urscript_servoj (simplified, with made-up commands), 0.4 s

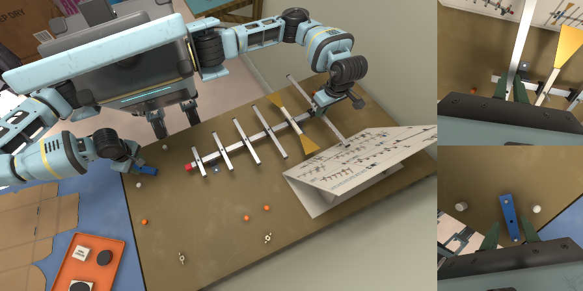R joints 138 38 -111 142 -89 73 -138, 313 -142 69, 0 0 -100, 86 -51 0, 45. L joints 146 100 -106 104 -92 100 12, 357 590 119, 2 1 -100, 12 -99 0, 14. Torso joints 361. Base. Camera 664 148 779, -42 4 -91, 29 95 -9
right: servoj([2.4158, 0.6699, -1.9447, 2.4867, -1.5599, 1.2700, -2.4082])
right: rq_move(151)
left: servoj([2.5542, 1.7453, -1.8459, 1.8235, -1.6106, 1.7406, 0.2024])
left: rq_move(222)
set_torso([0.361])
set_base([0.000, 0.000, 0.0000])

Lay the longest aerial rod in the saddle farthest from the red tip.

right: servoj([2.4160, 0.6701, -1.9447, 2.4871, -1.5600, 1.2699, -2.4069])
left: servoj([2.5330, 1.7479, -1.8612, 1.8227, -1.6143, 1.7069, 0.1975])
left: rq_move(255)
